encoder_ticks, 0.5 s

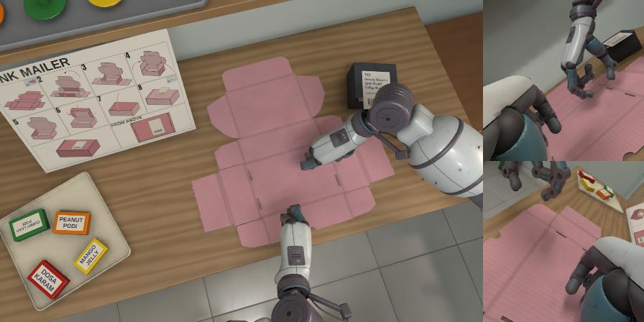R joints 96 30 -57 77 92 -82 -51, 820 -81 43, -1 -3 -100, 0 100 -3, 33, tips 23 21 143, 23 94 142, 9 54 92. L joints 83 48 -62 133 21 -76 61, 672 70 82, 34 -9 -94, -91 25 -35, 32, tips 23 -22 143, 23 -94 142, 8 -55 92. Torso joints 383. Camera 619 225 1007, 26 -10 -96, -29 -96 2
3142,2392,1403,2922,3094,1118,1465,33,23,21,143,23,94,142,9,54,92,2993,2596,1348,3563,2288,1189,2738,32,23,-22,143,23,-94,142,8,-55,92,383

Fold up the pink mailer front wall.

3141,2390,1403,2920,3092,1120,1464,35,24,19,140,23,96,142,9,54,93,2985,2596,1340,3559,2275,1198,2743,35,23,-20,140,22,-97,142,8,-55,93,383
